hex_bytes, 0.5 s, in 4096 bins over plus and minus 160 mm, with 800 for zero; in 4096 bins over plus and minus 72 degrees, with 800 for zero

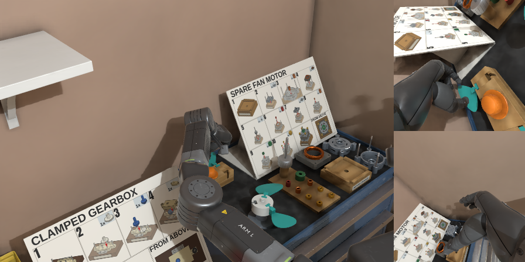R 601 511 974, -62 43 66, 73 1 68, 96, tips 15 -12 123, 21 106 124, 4 106 125, -13 107 122, -28 104 102. L 30 803 1146, -24 93 28, -78 -1 -63, 20, tips 15 -22 125, 15 -72 126, 6 -44 74, -10 -40 66, -21 -39 60. Base. Camera 886, -2 53 85, 100 3 0

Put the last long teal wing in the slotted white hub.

8017FB7FD80080080000080080080080080080080080080080080080080080080083380E8898087F8804DBF8047B17ED8078537ED8008008008008008007FE7F97F3800800800
